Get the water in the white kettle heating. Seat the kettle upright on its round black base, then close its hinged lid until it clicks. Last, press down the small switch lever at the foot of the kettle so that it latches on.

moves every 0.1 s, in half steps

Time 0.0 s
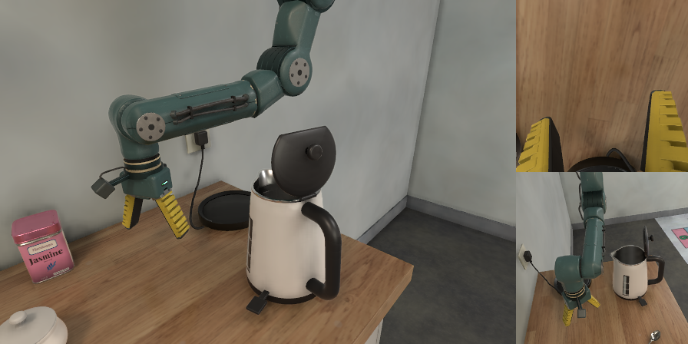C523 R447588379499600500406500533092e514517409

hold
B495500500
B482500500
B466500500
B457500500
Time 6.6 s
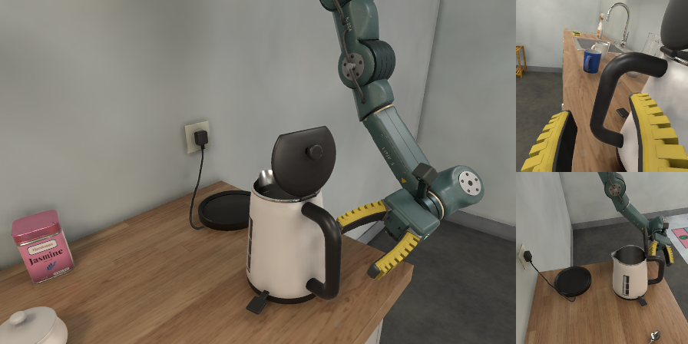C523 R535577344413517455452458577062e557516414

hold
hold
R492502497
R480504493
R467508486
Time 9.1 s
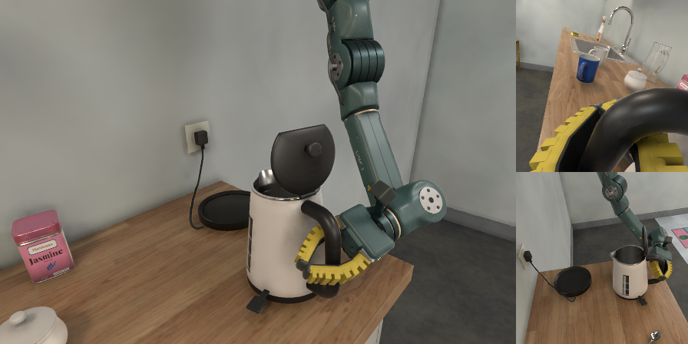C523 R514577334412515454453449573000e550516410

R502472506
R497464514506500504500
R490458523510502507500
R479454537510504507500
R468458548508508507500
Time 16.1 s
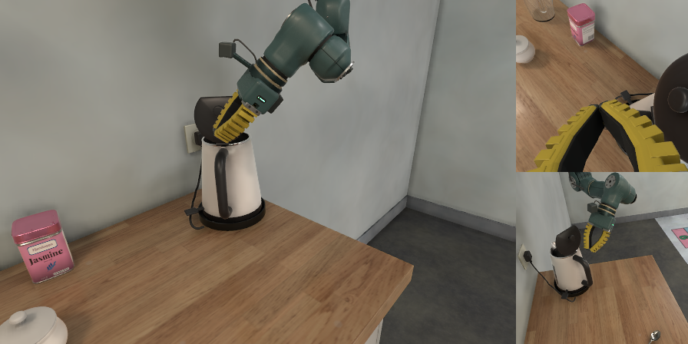C523 R481542392435576506481477595000e549511455

R482462553490500477500
R490478551493500487500
R498492552494506496500
R500494552494512500500
R502496556492516497500
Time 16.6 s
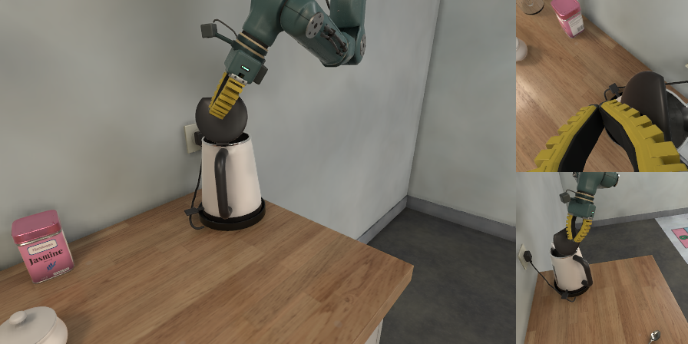C523 R478536406445584501482487598000e558507458

R502498560488520497500
R503506562486524497500
R505514565486524497500
R504522560486524497500
R502530552488522497500
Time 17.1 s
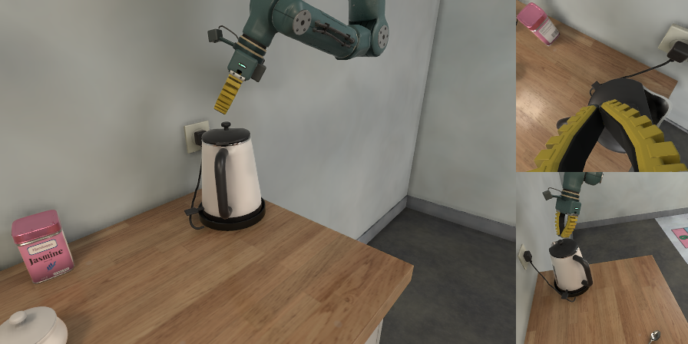C523 R479538423449586501503501600000e572503459

R501532540490520497500
R502534530492516497500
R501534518494510500500
R501532510
R502530504500502500500
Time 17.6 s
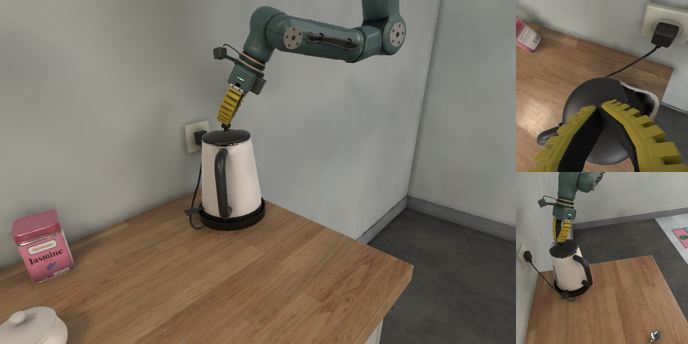C523 R479546430450586501515508599000e578502454

R502536502
R504542502
R504544500
R506544500
R502500498500500500500
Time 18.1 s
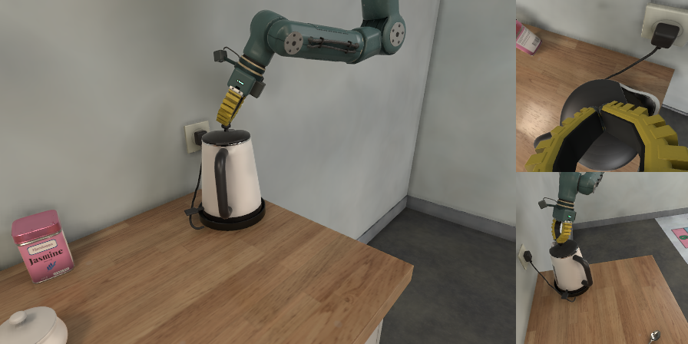C523 R479547430449586502515507599000e578502454

R502498498
hold
hold
hold
R498506500
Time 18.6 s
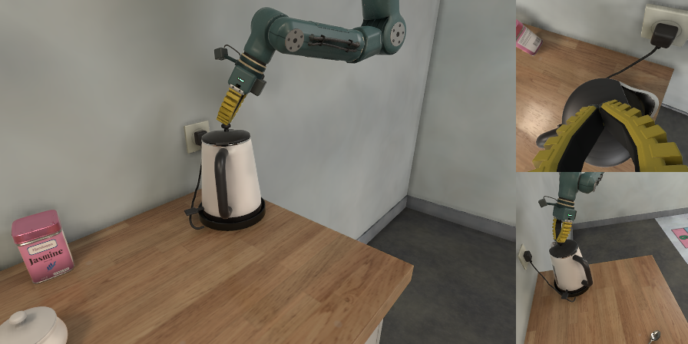C523 R479546430449586502516508598000e578502455

hold
R500504500
R500502500
R500500500
R500498500
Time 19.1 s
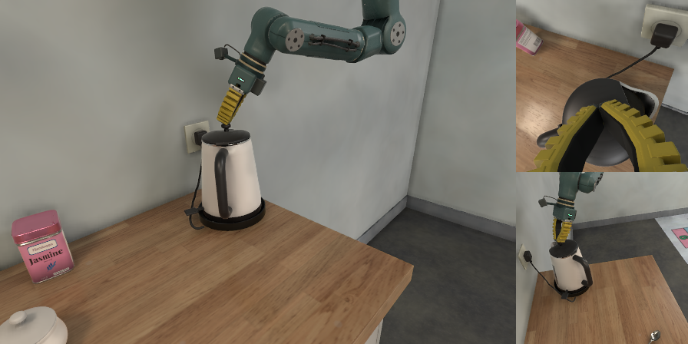C523 R479546430449586501516508598000e579502455

R500490500
R502480500500498500500
R502470500500498498500
R500468500
R498472500500498498500
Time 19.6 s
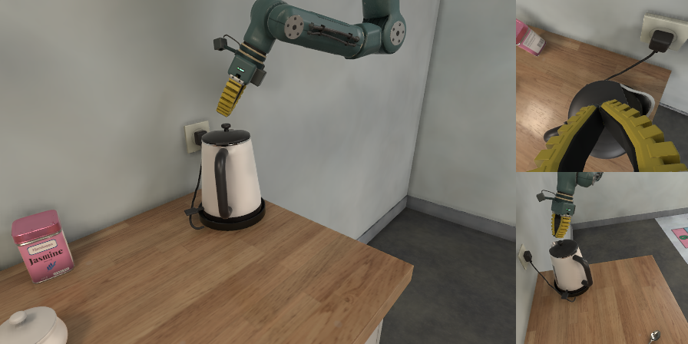C523 R479540430449586501515507599000e578502454

R502482500
hold
Re494510498
hold
hold
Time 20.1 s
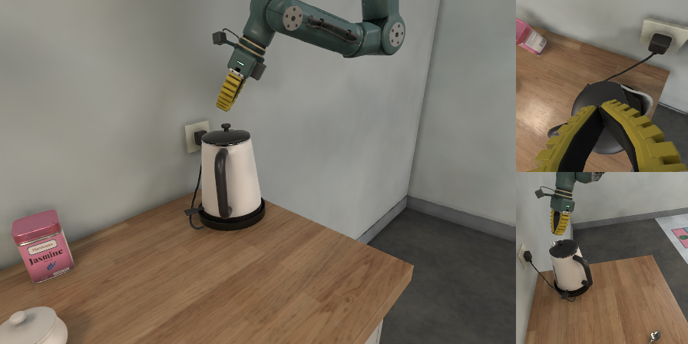C523 R480538430450587501514507599000e578503454

hold
R486502493504500500500
R471506484508498499500
R446514472514494495500
R429522463519494493500
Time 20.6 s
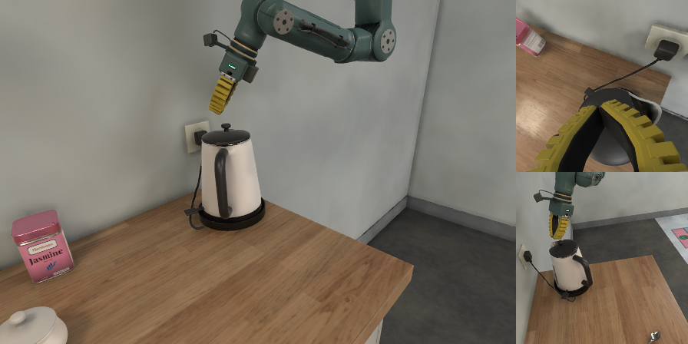C523 R474540427451587505512501599000e569507450

R421532454521496489500
R425546454521498484500
R433560457519502481500
R446574464518506479500
R464588473516508479500
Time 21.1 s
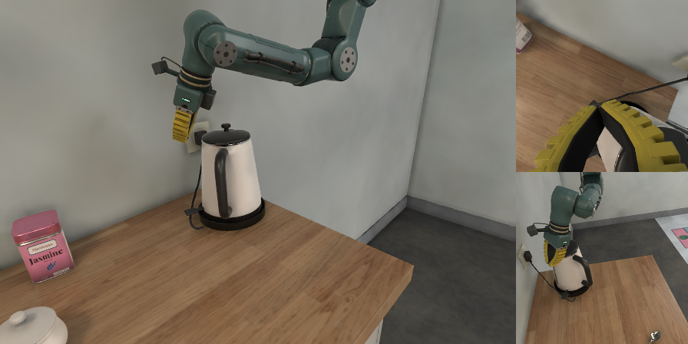C523 R455554416465591522511481598000e542514432

R477596482515508481500
R495602492513506485500
R502604498511506489500
R509600509507504490500
R513588513504502494500
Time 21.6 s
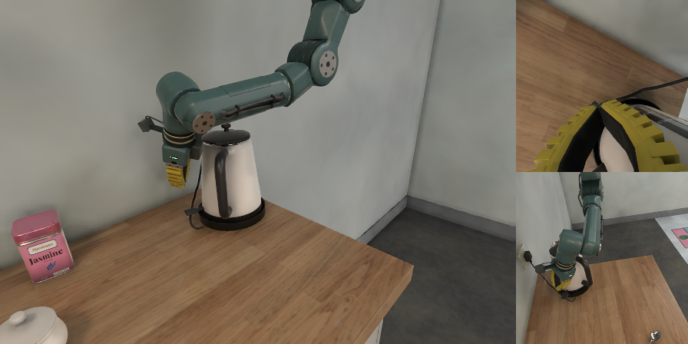C523 R452580413479592535513468594000e530515424

R517572515
R513558513500500500500
R509546511500500500500
R508538507
R506532502
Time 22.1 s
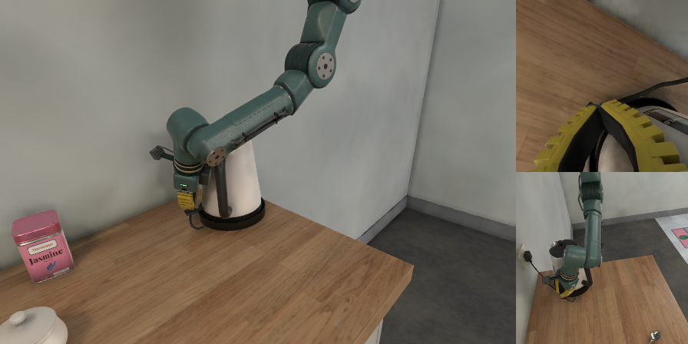C523 R455595417481591536513466593000e530516424

R506530502
R506526502
R506518502
hold
R506514504
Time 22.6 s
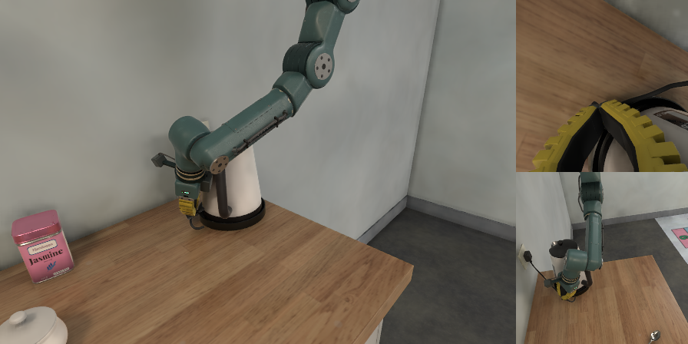C523 R455599416480591536513466593000e529516423

hold
hold
R504498504
R502482502
R494452494
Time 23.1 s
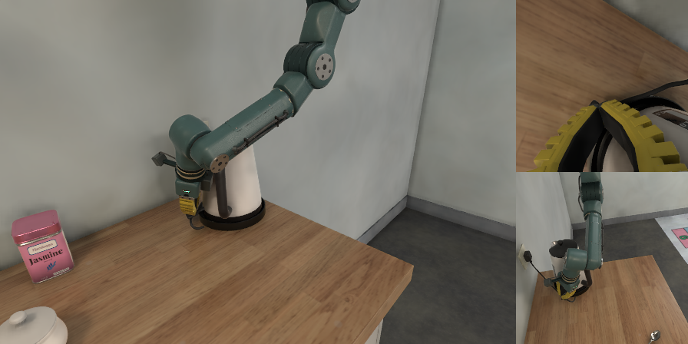C523 R455597417481591536513466593000e529516424

R485424483500500500540
R482412475500500500540
R484412471502500500540
R482416467502500500540
R482422469500500500540
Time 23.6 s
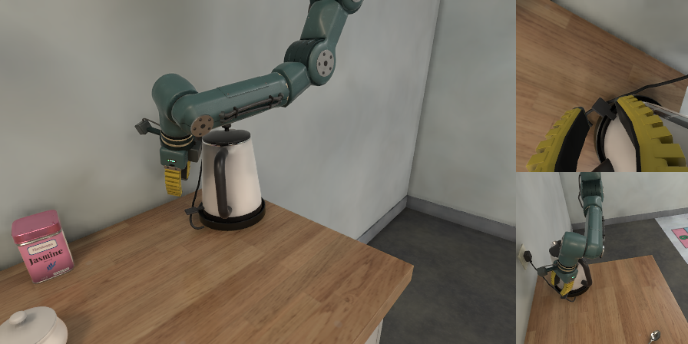C523 R451576410480591536513466593042e529514422

R484440475500500498540
R491464485500500498536
R497484492
R500496498
hold
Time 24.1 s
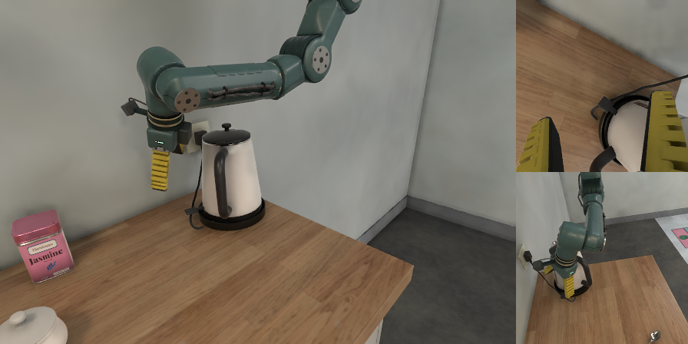C523 R449566406481591536513466593092e526513420

hold
R502498504498500500460
R505496508496500498460
R511500515494500498460
R513506519494500498460
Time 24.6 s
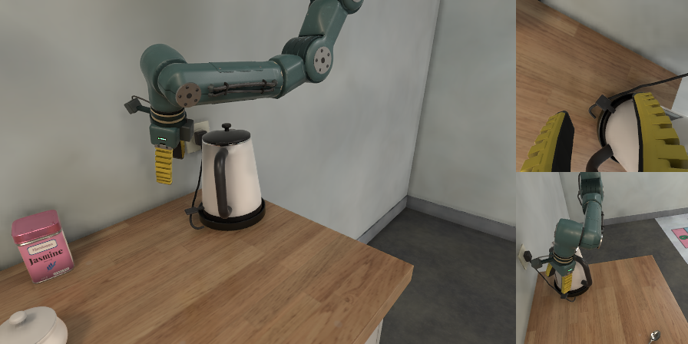C523 R451566408482593533512469594061e527513421

R511524521496502500460
R505542518500502502460
R501558516504504504460
R497566514506504506500
R499566516506502506500
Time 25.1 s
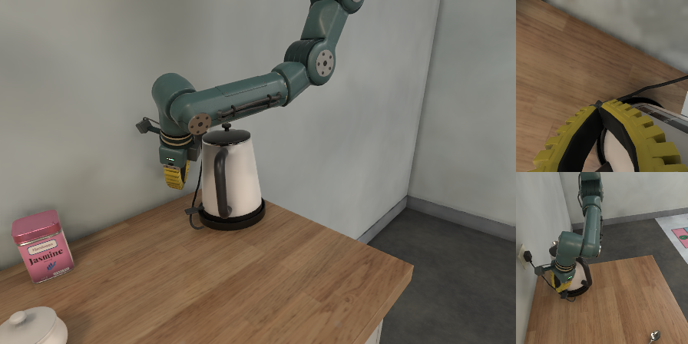C523 R451580413480592535516468593000e529514423

R505560520504500504500
R509550521502500504500
R511542519
R511538513
R507534509
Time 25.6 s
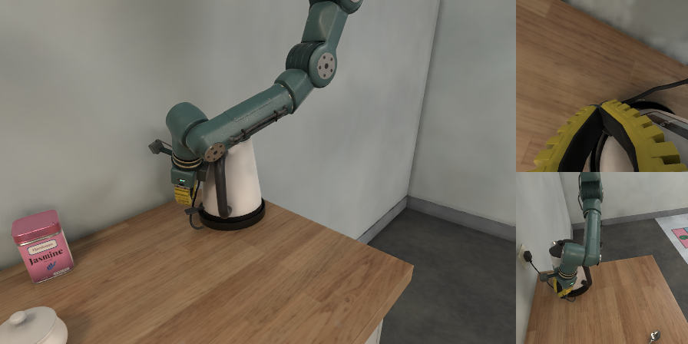C523 R453592417478591536517467593000e530516424

R504530504
R502530502
R502528500
R502526500
R502520500
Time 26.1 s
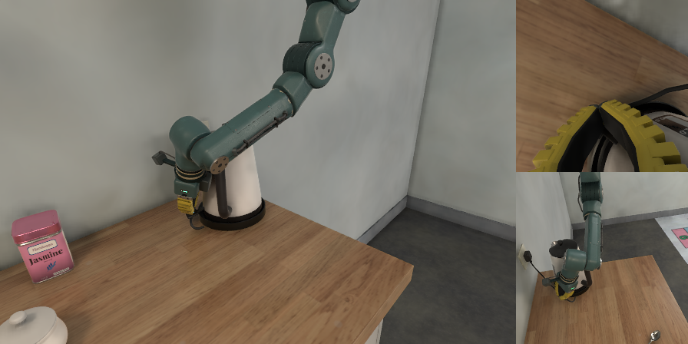C523 R454599418478591537516466593000e529516423

R502518500
R502516500
hold
hold
R502518500
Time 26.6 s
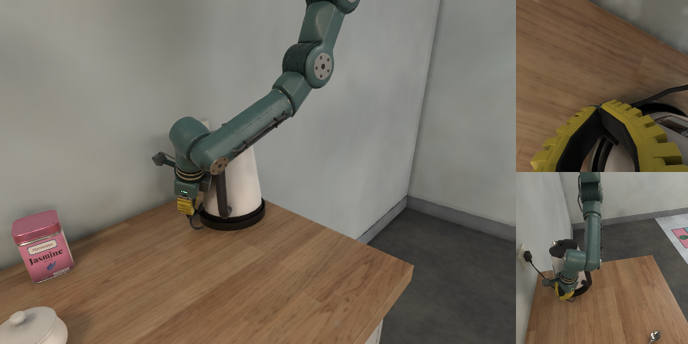C523 R454599418479591536516467593000e528516423

R502520500
hold
hold
R502512500
R500502500
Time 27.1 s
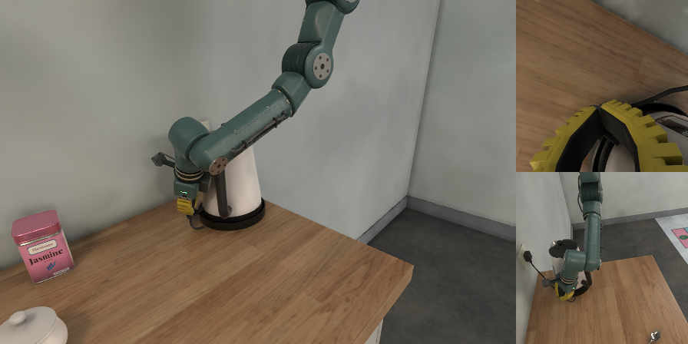C523 R454599418479591536516467593000e528516423

R498480496
R493458491
R489436485
R487424481500500500540
R488422477500500500540
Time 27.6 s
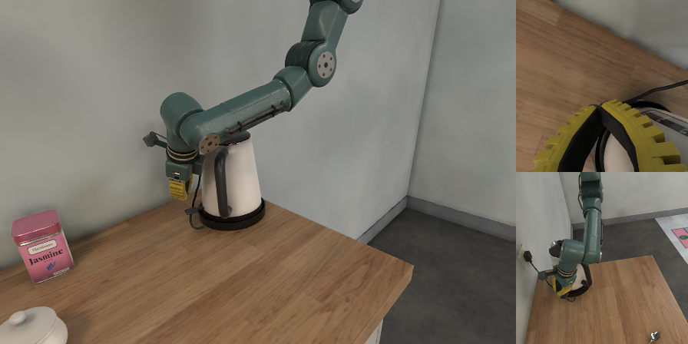C523 R451584414478591536516467593004e530515424

R486424475500500500540
R488428473502500500540
R488434473502500500540
R489450479500500498540
R493468487500500498540
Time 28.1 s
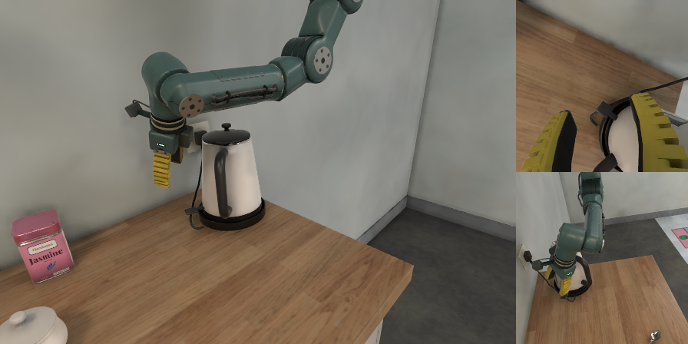C523 R448568408478591536516467593070e527513421

R496486494500500500528
hold
R500500500
hold
Re500504500
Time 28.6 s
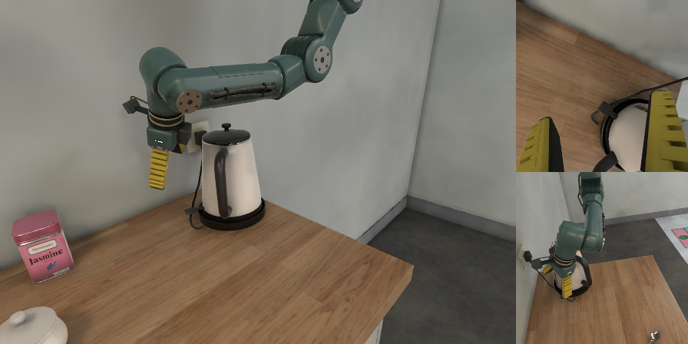C523 R448566407478591536516467593092e527513421

R498502498 B499500500
R494500496 B497500500
R492500493 B495500500
R491500491 B493500500
R487500489 B491500500
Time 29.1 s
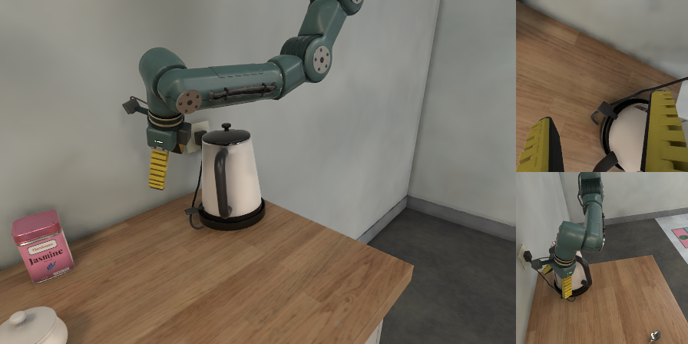C523 R448566407478591536516467593092e527513421

R483500485 B490500500
R483502483 B488500500
R481500481 B487500500
R481500481 B486500500
R480500478500500500500 B485500500
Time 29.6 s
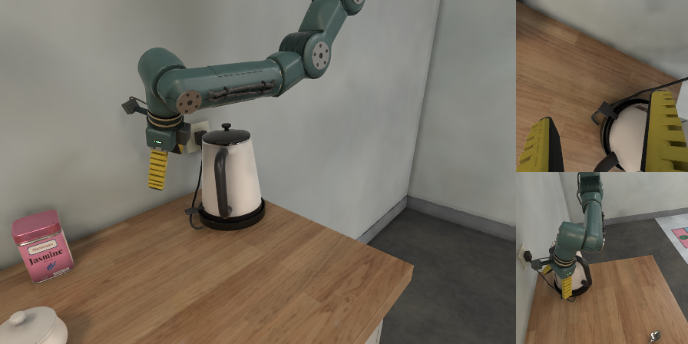C523 R448567407478591536516467593092e526511421

R478500478 B484500500
R476500478 B484500500
R476500476 B484500500
R478500476 B484500500
R480498478 B485500500
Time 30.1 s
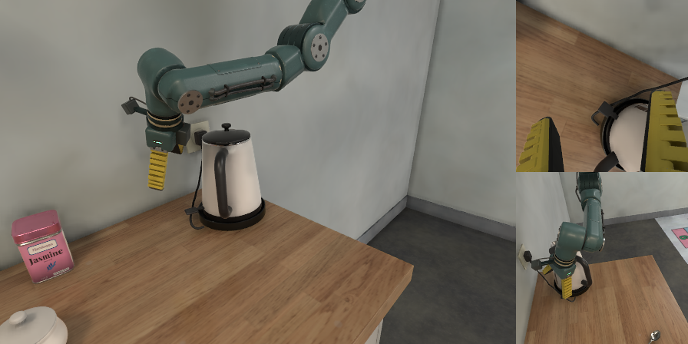C523 R448567407478591536516467593092e525507421

R479500480 B485500500
R479500480 B486500500
R481500483 B487500500
R483500485 B489500500
R487498487 B491500501
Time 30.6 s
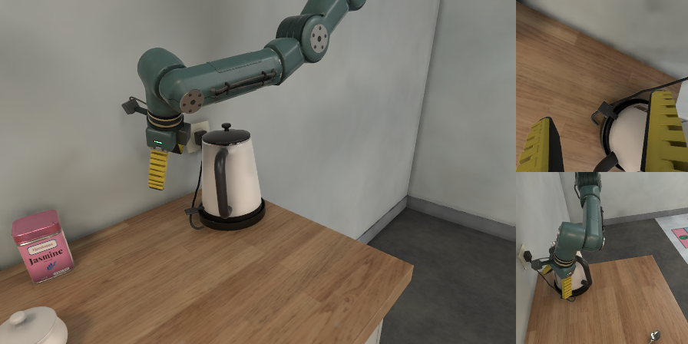C523 R448567407478591536516467593092e525503421

R491500489 B492500501
R491500491 B494500500
R494500496 B496500499
R496500498
hold
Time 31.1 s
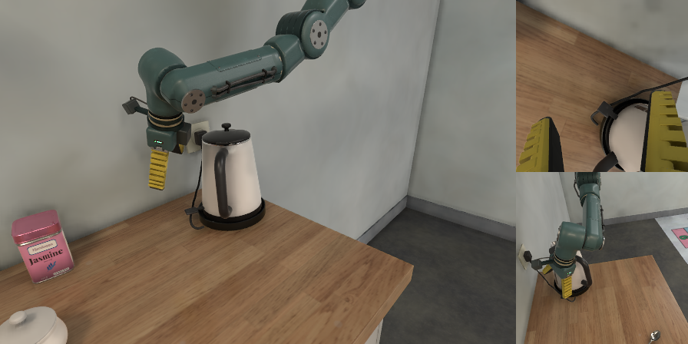C523 R448567407478591536516467593092e525501421

hold
hold
R504496494500498504500
R511492487499494508500
R522486476501490514500
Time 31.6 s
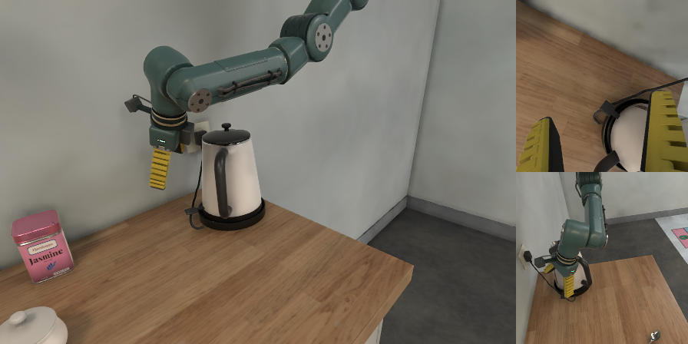C523 R449565405473590535515468594092e527502422

R531478466501486520500
R545472455502482526500
R554468448504478534470
R565466441505476538500
R570468445509476539500
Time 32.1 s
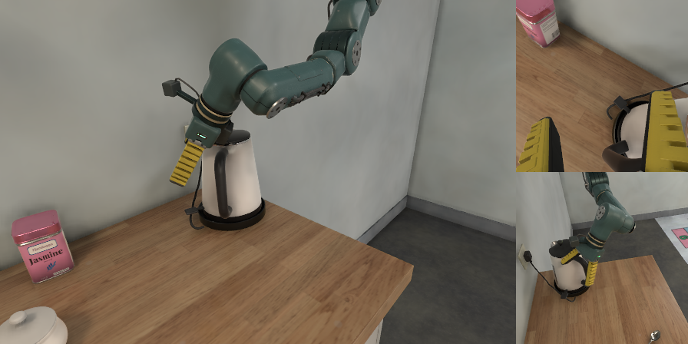C523 R464557392443576530506468594092e545511428

R576478451509478539500
R581490462509478539500
R582506480509478541500
R579522496509478541500
R569540515507480541500
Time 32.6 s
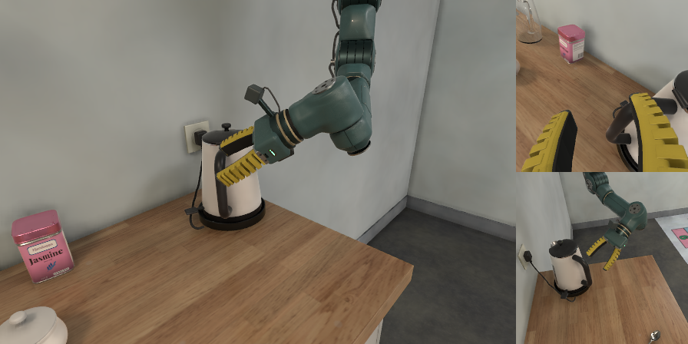C523 R485557386414547521501461592062e559516440

R556552526505480538500
R535558537505482536500
R515556537504486530500
R500546530502490524500
R490534523501492516500
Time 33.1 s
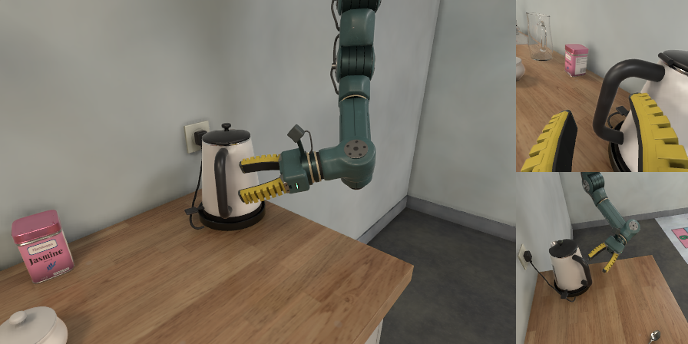C523 R491571395403520510501458591062e561519449

R487520515499494510500
R489512507
hold
R498500500
hold
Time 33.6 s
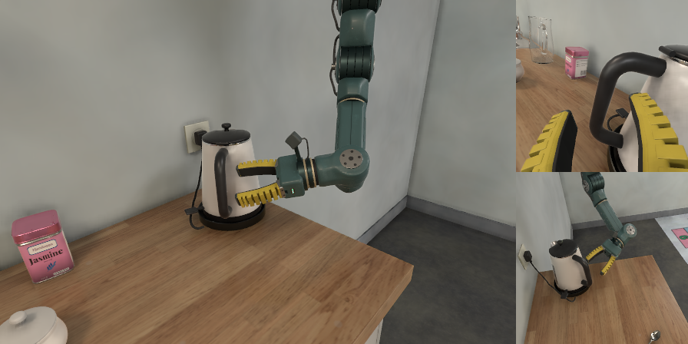C523 R489573396402517508500459591062e561519448

hold
R492502501
R480504503
R464506503
R452508504502498500500
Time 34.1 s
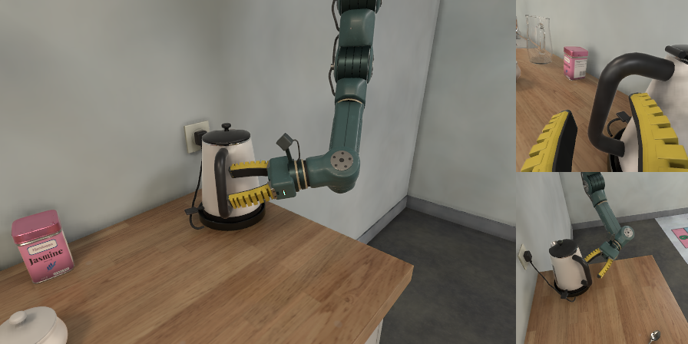C523 R483574397402517508500458591062e560519447

R445508506
R448510504
R450510504
R454508505500500500460
R462504503500500500460
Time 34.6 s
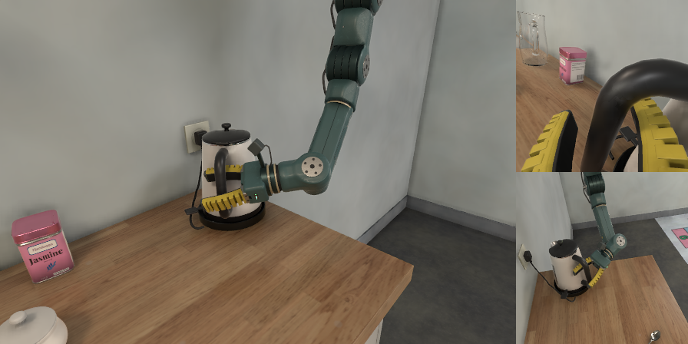C523 R469576398402517508500458591058e555519442

R472502502504498500460
R482496503508498499460
R492492501510498499460
R496490500510498499500
R498490502512498501500
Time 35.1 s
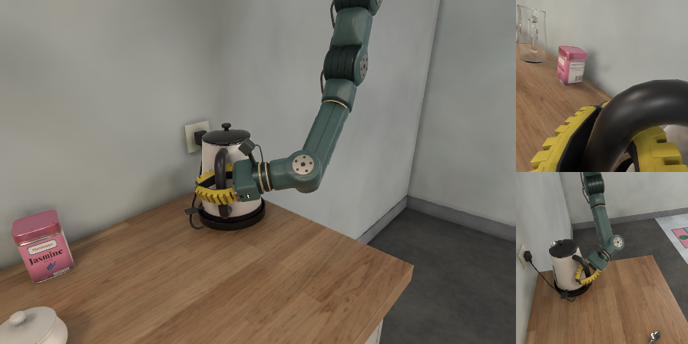C523 R466575398402517507498451587000e554519441

R498488500510498501500
R498490500
R498492498504500500500
hold
R498496498504500498500
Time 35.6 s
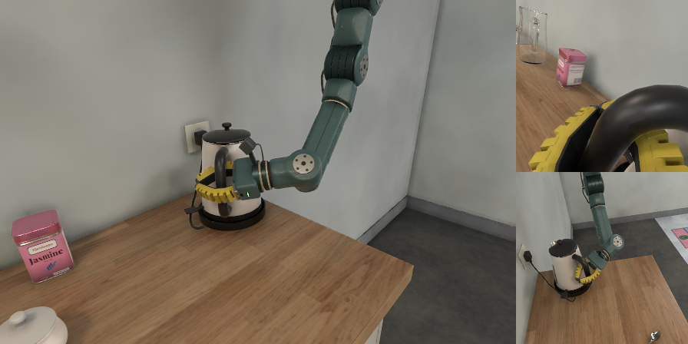C523 R466574399401515507498449586000e554519442

hold
hold
R500494498504500498500
R504490496506498500500
R509484493506494502500
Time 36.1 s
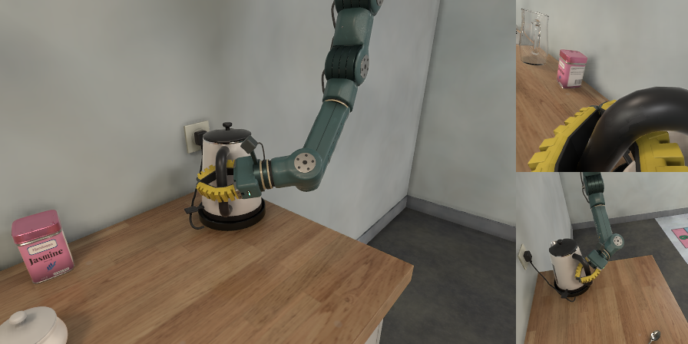C523 R467573398401514506497448586000e555519443

R511480489506490502500
R513480489508488503500
R515480491508486501500
R513486493510484499500
R510492495510484499500
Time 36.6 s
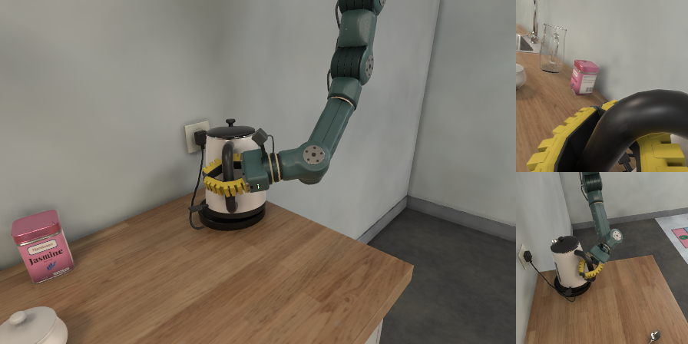C523 R471569396401511493488449585000e560519449

R508496495510484499500
R508498495510484499500
R508498497510484499500
R510498497508484497500
R510496497508482499500
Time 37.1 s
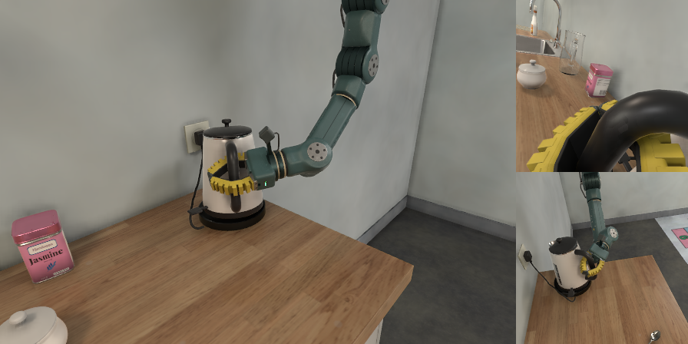C523 R474569394403511478476449583000e565519455

R510498497510484499500
R508498499512486499500
R508498501510486499500
R504498502510490499500
R504500502510494499500
